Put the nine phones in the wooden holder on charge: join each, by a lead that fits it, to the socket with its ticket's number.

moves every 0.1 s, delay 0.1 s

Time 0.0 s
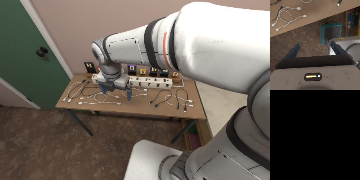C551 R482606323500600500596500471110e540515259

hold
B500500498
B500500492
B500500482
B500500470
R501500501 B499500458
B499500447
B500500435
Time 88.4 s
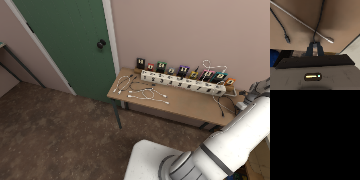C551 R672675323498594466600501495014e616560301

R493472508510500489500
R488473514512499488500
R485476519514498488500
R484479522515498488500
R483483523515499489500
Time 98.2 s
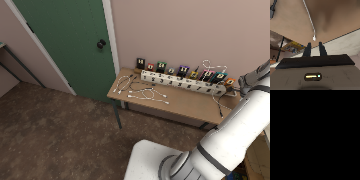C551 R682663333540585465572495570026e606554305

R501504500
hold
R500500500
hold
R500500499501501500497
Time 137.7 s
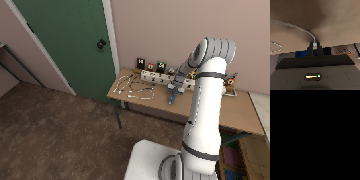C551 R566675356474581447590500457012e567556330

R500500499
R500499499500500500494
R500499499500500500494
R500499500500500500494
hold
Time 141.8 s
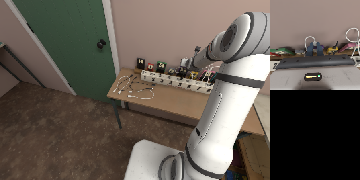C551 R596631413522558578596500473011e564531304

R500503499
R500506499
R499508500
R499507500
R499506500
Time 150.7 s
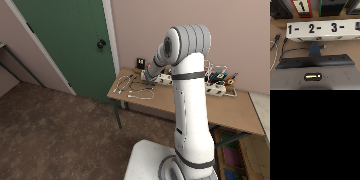C551 R535666403514581557597500476000e536542319

hold
hold
R500508501
R501516503
R501519503
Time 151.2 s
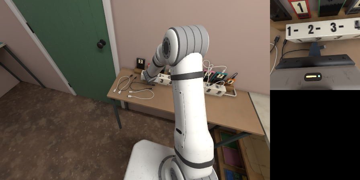C551 R535668404516581557596500473000e535543320

R500515501
R500511500
R500508499
R500504498
R498501493
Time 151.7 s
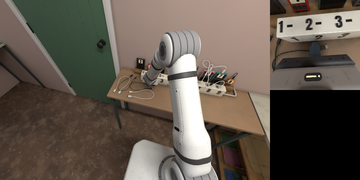C551 R535675404516581557596500473000e534548324

R496500483
R493499474
R491499468
R491499469
R492500469
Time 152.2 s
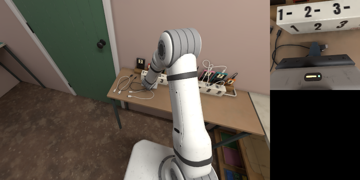C551 R533675395516580557596500473000e532545321

R492499472
R495493484
R499485499
R504475508
R505468511500500500520
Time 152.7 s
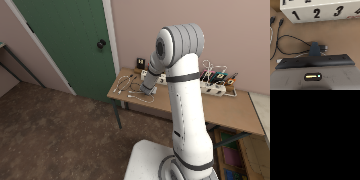C551 R530672385516580557596500473000e530540315

R504471510
R502480508
R501491505
R500497502
hold
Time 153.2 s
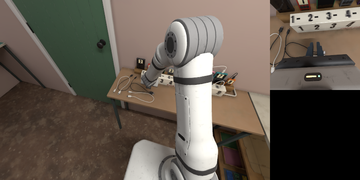C551 R531660389516580557596500473016e534534309

hold
hold
hold
R500500498498496502509
R499500496496491504500
R499499495494486505500
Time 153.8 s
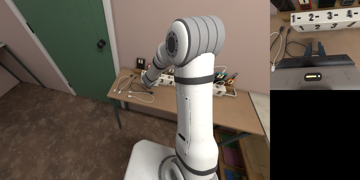C551 R531661389512582556597501477022e534534309

R498500495492482505500
R498500495491480505500
R499500495491480504500
R499500495490481503500
R499501495489481501500
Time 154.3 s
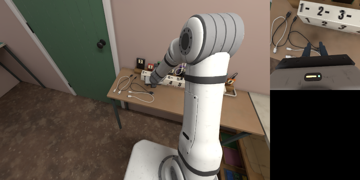C551 R531660387489589544599508509029e541532308

R500502495489481499500
R499502496489481498500
R499502496489481496500
R499502496490482495500
R499502496490482493500
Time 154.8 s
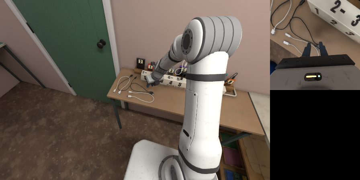C551 R530661384481596520591510540029e544535311

R499501497490482492500
R499502497489483491500
R499502498490484490500
R499503498490484489500
R499503498490485488500
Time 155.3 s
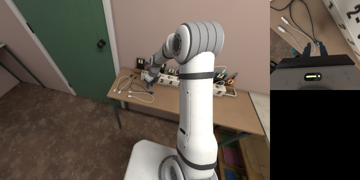C551 R530662383494600498576506565029e541539317

R500504498490485487500
R499503498491485486500
R499503499491486486500
R499504499491487485500
R500505500492487484500
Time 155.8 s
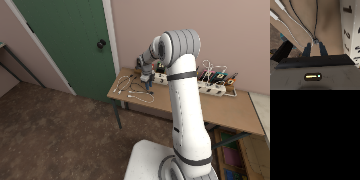C551 R530664383520596482558503582029e533547323

R500504500493488484500
R500503500493489485500
R500503500494491487500
R500503500496494490500
R500502499498496494500
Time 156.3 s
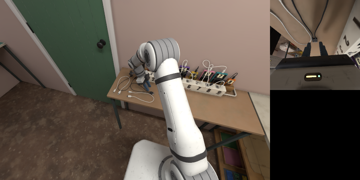C551 R529666383548585478541501591029e523556328

R500501499499498497500
hold
hold
R514501495500500500493
R528504490499500499500
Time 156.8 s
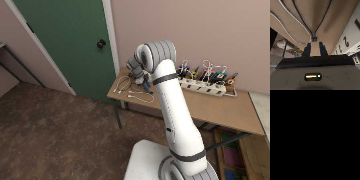C551 R530666383552583478539500592029e521558329

R536512488499499498500
R532520490
R519520494
R508514497
R499507495
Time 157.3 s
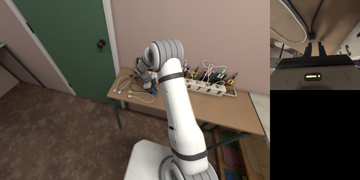C551 R544674378554581477538500592022e527557330

R497502493
R498500498
R499500505
R494500509
R487499508
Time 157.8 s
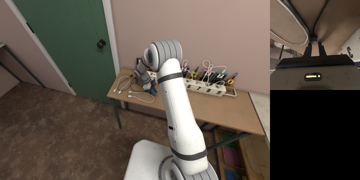C551 R543675378554581478538500592022e527558331

R482498508
R483498507
R489498505
hold
hold
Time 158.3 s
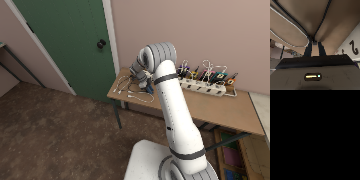C551 R536674381554581478538500593022e523561331

R500500500500500500492
R500500500
hold
hold
hold
R500503500
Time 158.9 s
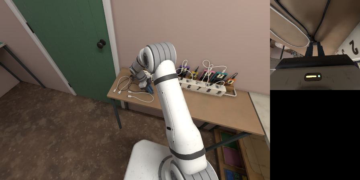C551 R536674381554581478538500593015e523561331

R499505500
R499505500
R500504499
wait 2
R500501499
R500500499500500500493
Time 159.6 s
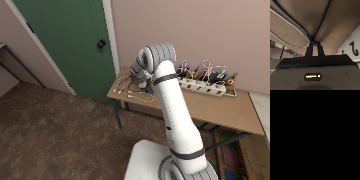C551 R536675382554581478538500593015e523562332

R500499499500500500493
R500499500500500500493
hold
hold
hold
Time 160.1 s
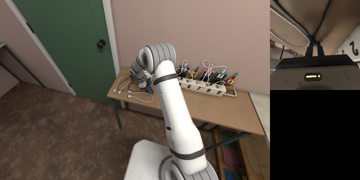C551 R536675382554581478538500593014e523561332

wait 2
R500492499503502503500
R501485499507505507500
R503479501511508511500
R504479502512510514500
R505480504513511514500
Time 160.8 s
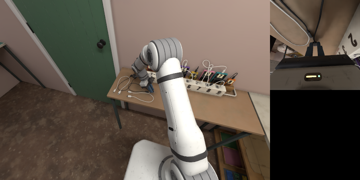C551 R536670382546587482544496590014e527554328

R506481504514512514500
R506483504514512513500
R507485505514513513500
R508486505514513512500
R509486506514514512500
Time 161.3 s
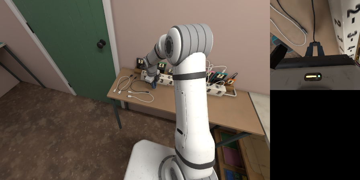C551 R539661383520598498564488576014e537540317

R510486505515514511500
R510488505515514510500
R509489505515514510500
R509489507514515510500
R510488507514515509500
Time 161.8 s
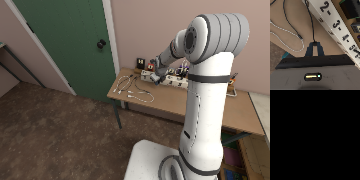C551 R544654386503598522583485554014e545532308

R511488508515515508500
R511489508515515507500
R511489510515515507500
R510490511516516507500
R511490512516516506500
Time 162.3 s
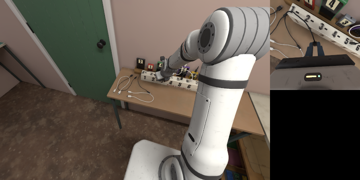C551 R550649390499589546596488526014e549528301

R511493514516516505500
R511496518515516505500
R511501521515516504500
R510504523516516503500
R508509523515515501500
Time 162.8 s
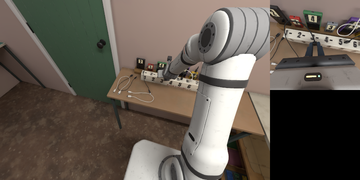C551 R555646398507573568600495494014e549529303

R506511521512513501500
R504510515509509500500
R503508509506506500500
R501506504
R500505502
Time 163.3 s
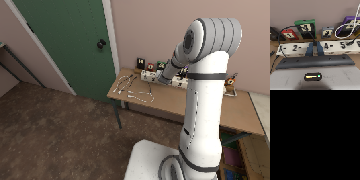C551 R558651407521559578597500474014e546537314

hold
hold
hold
hold
hold
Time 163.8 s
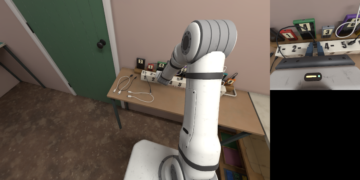C551 R558652408522558578596500473014e546538315

R500502499
R500505499
R500506500
R500506500
R500505500
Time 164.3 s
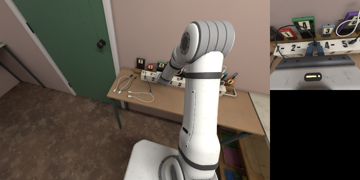C551 R558654408522558578596500473014e546538316

R500506499
R500508499
R500511499
R500511499
R500509499
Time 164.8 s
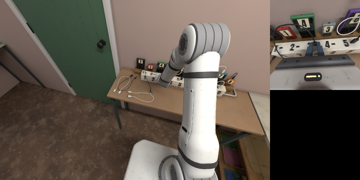C551 R558657408522557579596500473014e546540319

R500507499
R500506499
R500503499
R500499499
R500498499
hold
